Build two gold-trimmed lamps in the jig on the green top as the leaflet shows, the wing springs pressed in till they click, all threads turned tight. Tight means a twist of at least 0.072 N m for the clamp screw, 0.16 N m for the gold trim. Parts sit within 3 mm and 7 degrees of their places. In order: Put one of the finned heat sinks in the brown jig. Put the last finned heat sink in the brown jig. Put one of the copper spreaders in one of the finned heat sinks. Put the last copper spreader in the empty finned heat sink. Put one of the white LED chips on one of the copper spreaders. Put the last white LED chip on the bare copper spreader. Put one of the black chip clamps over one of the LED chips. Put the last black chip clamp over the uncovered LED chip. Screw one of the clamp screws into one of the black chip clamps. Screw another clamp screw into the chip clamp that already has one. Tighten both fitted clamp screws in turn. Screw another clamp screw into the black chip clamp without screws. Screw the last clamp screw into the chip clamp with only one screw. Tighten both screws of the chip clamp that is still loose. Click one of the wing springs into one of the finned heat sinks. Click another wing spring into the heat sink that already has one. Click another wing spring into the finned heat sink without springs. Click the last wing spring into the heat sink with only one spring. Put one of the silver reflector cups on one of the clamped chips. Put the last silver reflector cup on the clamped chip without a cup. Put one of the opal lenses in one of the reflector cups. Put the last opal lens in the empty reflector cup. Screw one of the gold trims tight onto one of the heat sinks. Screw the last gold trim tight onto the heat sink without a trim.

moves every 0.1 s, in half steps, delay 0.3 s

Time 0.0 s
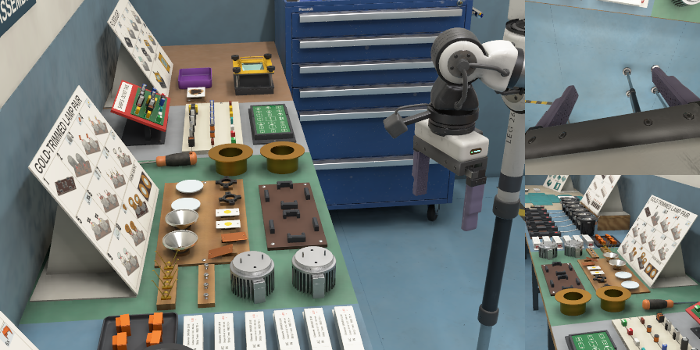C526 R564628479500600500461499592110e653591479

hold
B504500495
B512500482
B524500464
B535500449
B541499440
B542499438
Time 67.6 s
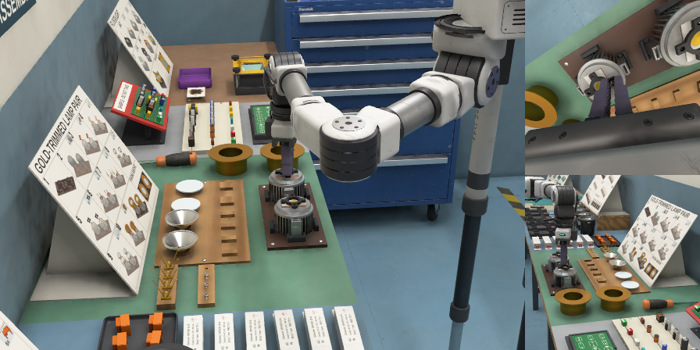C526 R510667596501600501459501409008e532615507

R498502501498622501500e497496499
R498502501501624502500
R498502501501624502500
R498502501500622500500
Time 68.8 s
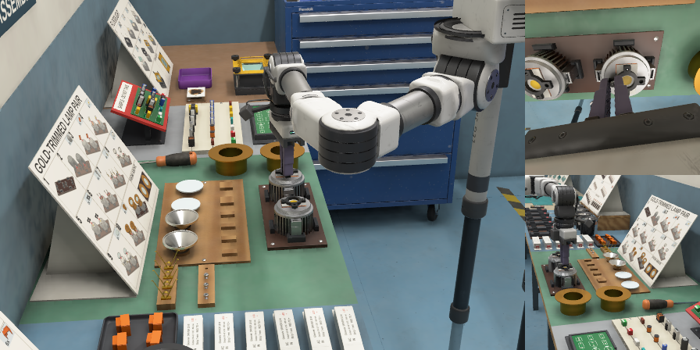C526 R510667596500600500509500600008e532612507

R500502500500624500500e500502500
R502502499500616500510
R500502500500574500506
hold
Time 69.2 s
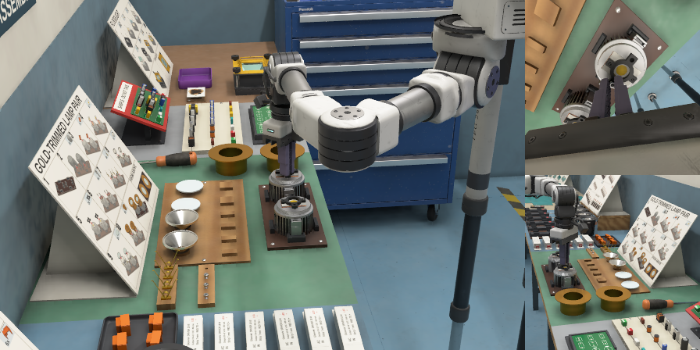C526 R510667596500600501583500556008e532611508

hold
hold
hold
hold
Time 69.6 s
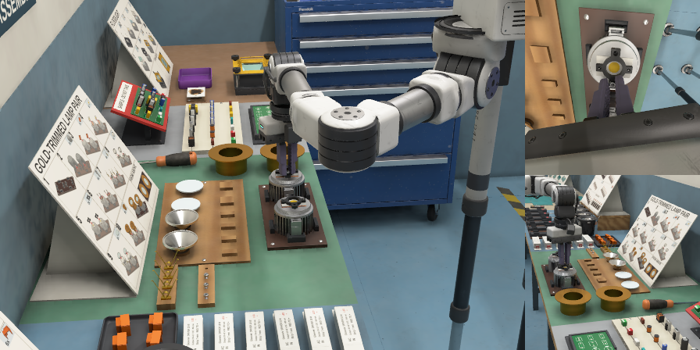C526 R510667596500600500593500536016e532611508

hold
R500498500500450500500
R502498499500402500500
R502500499500380500500e502508499
R500500500500378500500
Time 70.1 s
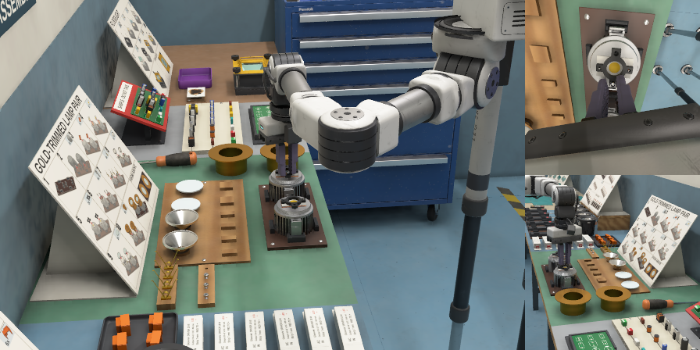C526 R510667596500600500588499548014e532611508

R500500500500376500500
R500500500500376500500
R500500500502378499500
R500500500502378499500
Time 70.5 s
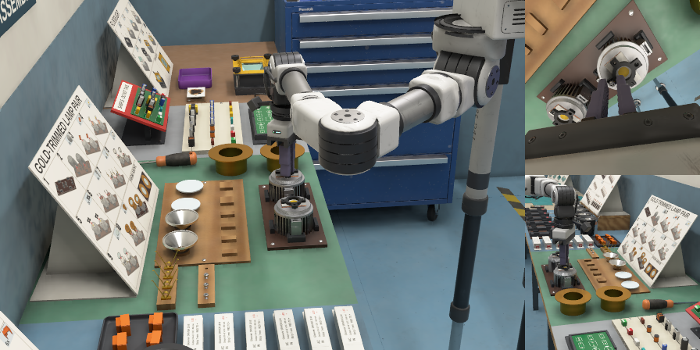C526 R510667596500600500518500598014e532612508

R500500500499376498500e498506501
R500500500499376498500
R500500500500378500500e502512499
R500498500500378500500
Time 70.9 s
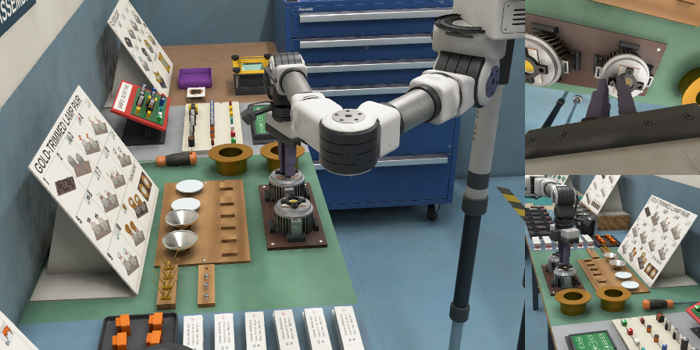C526 R510667596500600501434500575014e532612507

R502500499500378500500
R500502500499378498500
R500500500499376498500
R500500500500376500500
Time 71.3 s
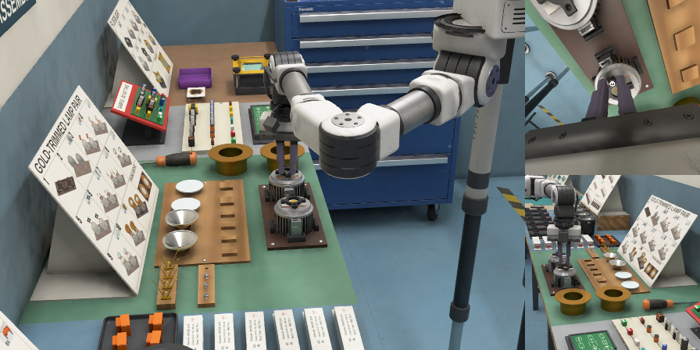C526 R510667596500600501400500496014e532614507

R500500500500378500500e502510499
R500500500500378500500
R500500500500376500500
R500500500500376500500
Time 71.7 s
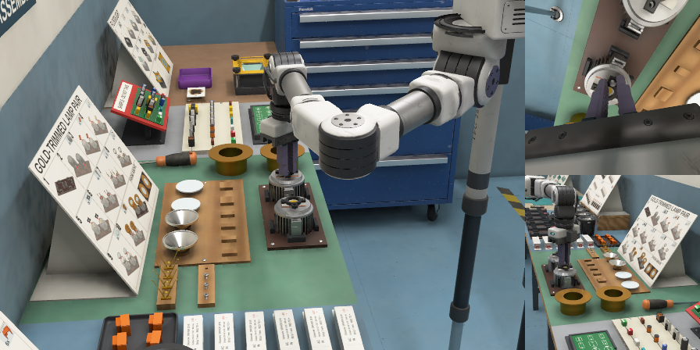C526 R510667596500600501441501419014e532614507

R500500500499378498500
R500500500499378498500e497508503
R500500500500378500500
R500498500500378500500
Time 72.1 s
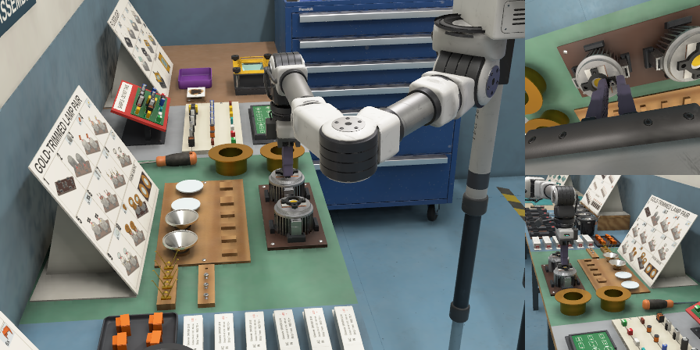C526 R510667596500600501526501403014e532615508

R500498500500376500500e501508502
R500500500499384498486
R500500500499428498500
R500500500500472500500
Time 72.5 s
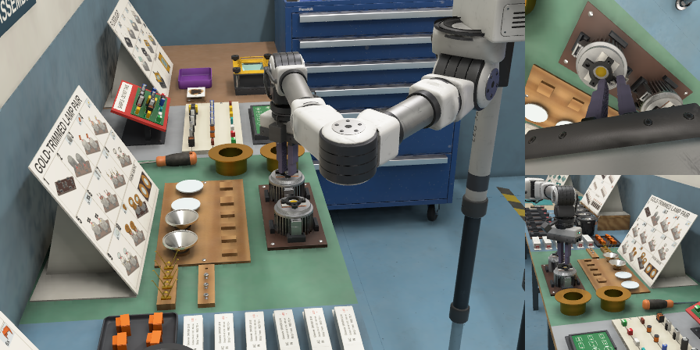C526 R510667596500600501592500460014e532617508

hold
hold
hold
R500500500500510500500
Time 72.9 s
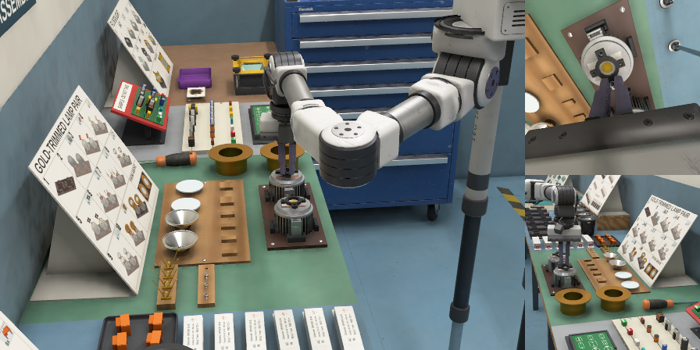C526 R510667596500600501600500492008e532617508

R500500500500550500500
R500500500500596500500
R500502500500618500500e498494501
R500502500501622502500
R500502500501622502500
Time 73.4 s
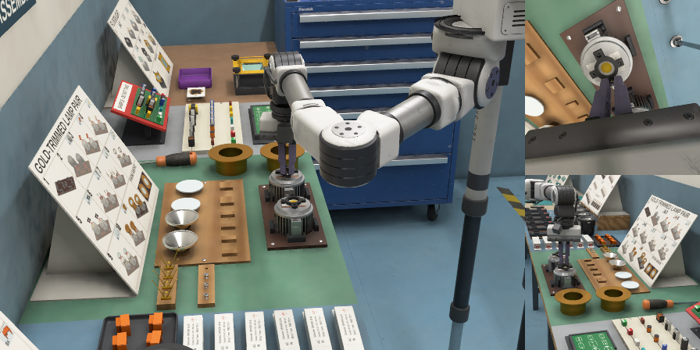C526 R510667596501600501591500458007e532616508

R502502499500622500500e500496500
R502502499500624500500
R500502500500624500500
R500502500500622500500e500500500
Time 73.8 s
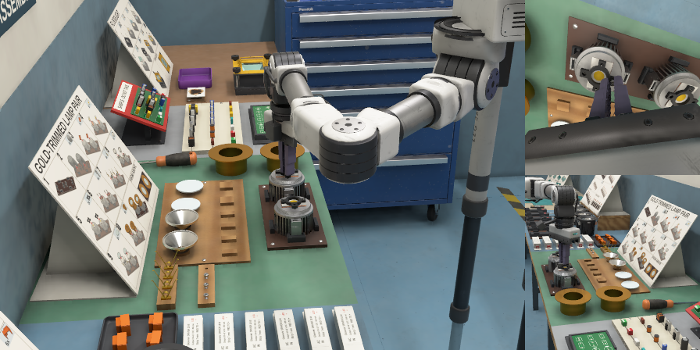C526 R510667596500600501535501406007e532615508

R500502500500622500500
R500502500500624500500
R500502500500624500500
R500502500500622500500e500502500
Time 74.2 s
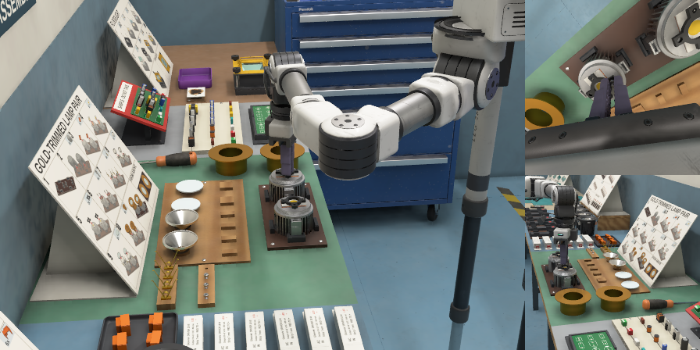C526 R510667596500600500439501420007e532614508

R500502500502622499500
R500502500502622499500
R500502500500622500500
R500502500501624502500e502500499
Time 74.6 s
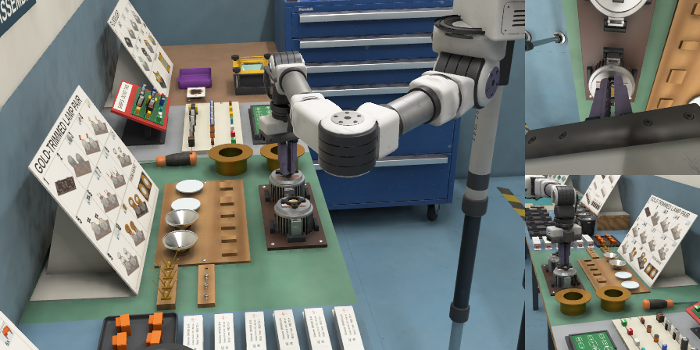C526 R510667596500600500401500487007e532613508

R500502500500624500500
R500502500500622500500
R500502500500622500500e500502500
R500502500500624500500
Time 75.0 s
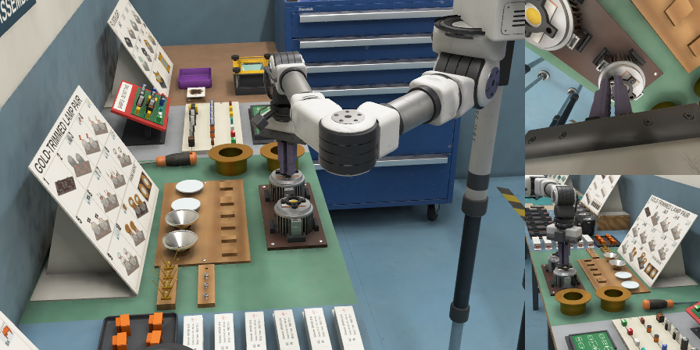C526 R510667596500600501428500569007e532612507

R500502500500624500500
R500502500500622500500e498496501
R500502500500622500500
R500502500500624500500
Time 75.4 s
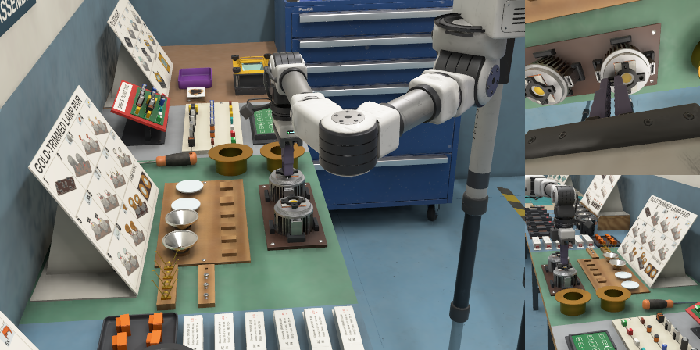C526 R510667596500600500509499600007e532611507

R500502500500616500510
R500502500500572500507
R500502500500528500500
hold
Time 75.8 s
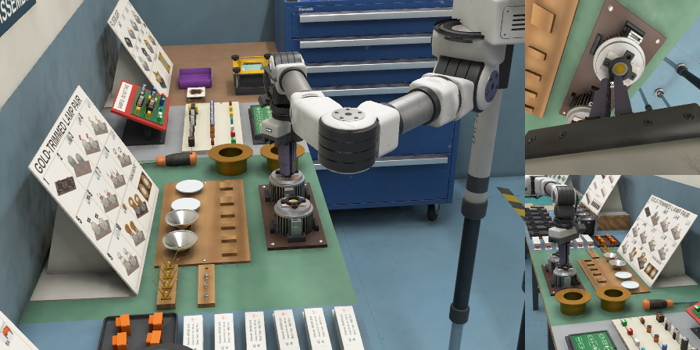C526 R510667596500600500583499555007e532611507

hold
hold
hold
R500500500
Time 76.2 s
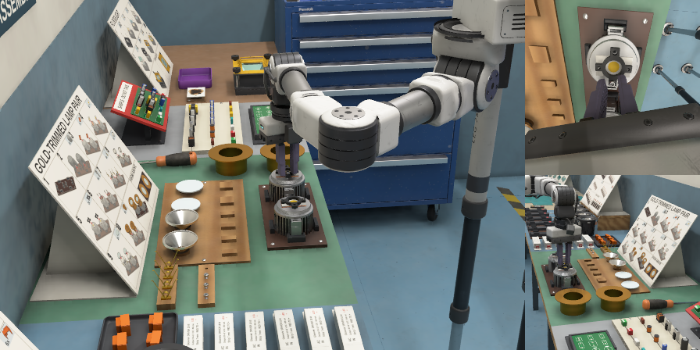C526 R510667596500600500593499536014e532611507

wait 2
R500500500500450500500
R500500500500400500500
R500500500500378500500
R500500500500378500500e500504500
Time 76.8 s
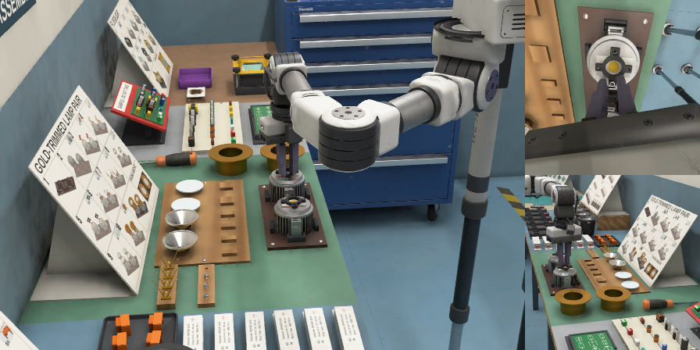C526 R510667596500600500588499548014e532610507

R500500500500378500500
R500500500502376499500
R500500500500376500500
R500500500499378498500e498500501
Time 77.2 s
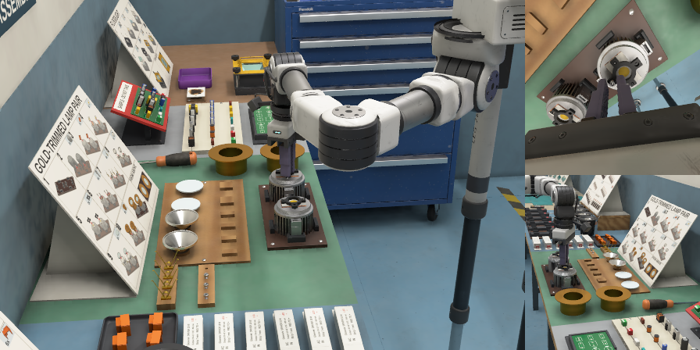C526 R510667596500600500518499598014e532610507

R500500500499378498500
R500500500500376500500
R500500500500376500500
R501500502500378500500
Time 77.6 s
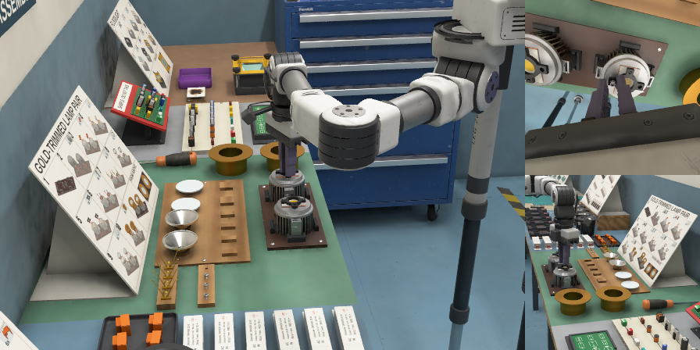C526 R510667596501600500435500576014e532610507

R500500500500378500500
R500500500500378500500
R500500500500376500500
R500500500500376500500
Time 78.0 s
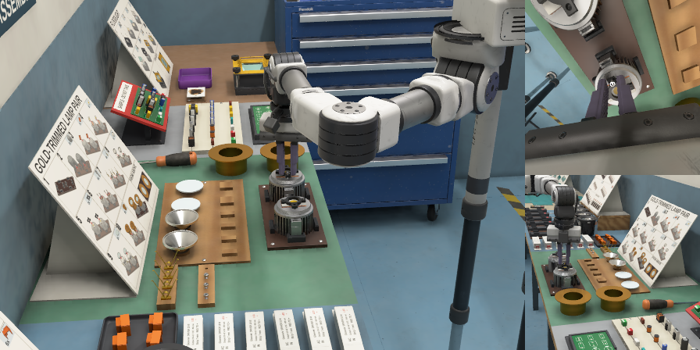C526 R510667596500600500400500496014e532608507

R500500500500378500500
R500500500500378500500
R500500500500378500500e499530498
R500500500500376500500
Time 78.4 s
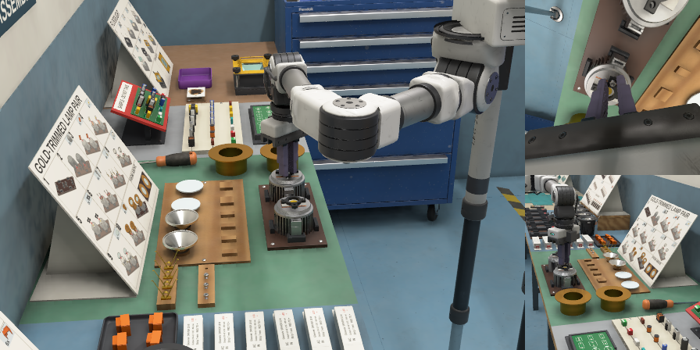C526 R510667596500600501441501419014e532606507

R500500500500376500500
R500500500499378498500
R500500500499378498500e498504501
R500500500500378500500
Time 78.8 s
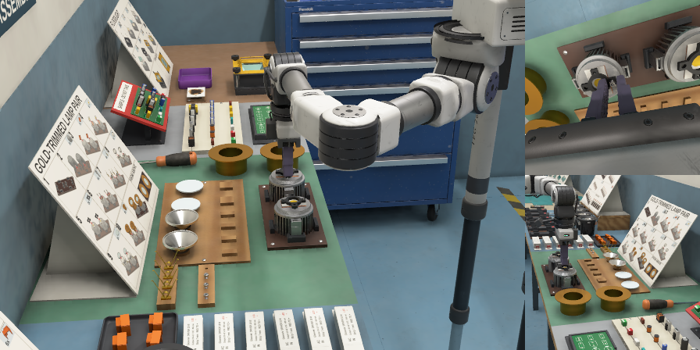C526 R510667596500600501526501404014e532609507

R500500500500378500500
R500500500500384500486e500502500
R500500500500426500500
R500502500500472500500
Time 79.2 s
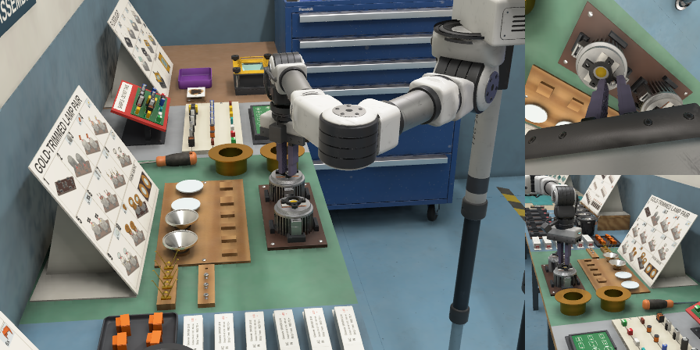C526 R510667596500600501591500460014e532609507

hold
R500500500
hold
hold
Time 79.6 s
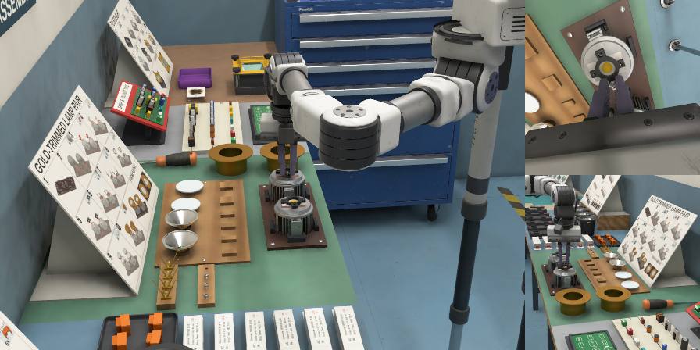C526 R510667596500600501600500492008e532610507

hold
R500500500500508500500
R500500500500550500500
R500500500500596500500
R500500500500618500500
R500500500500622500500
